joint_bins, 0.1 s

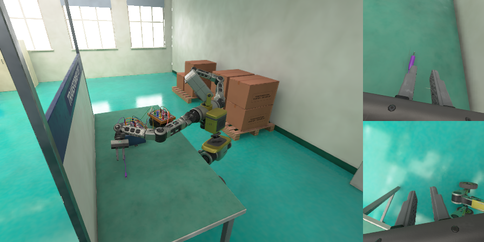R joints 139 47 -117 83 108 -109 -76, 450 -338 262, 5 -20 -98, -97 -26 0, 24. L joints 129 96 -120 62 34 -112 -71, 144 780 97, -63 42 -65, 47 88 11, 24. Torso joints 269. Base. Camera -777 1205 858, 60 -66 -46, -73 -68 2

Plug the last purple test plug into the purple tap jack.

128 128 128 128 128 128 128 57 105 128 135 135 138 127 138 56 128 128 128 128
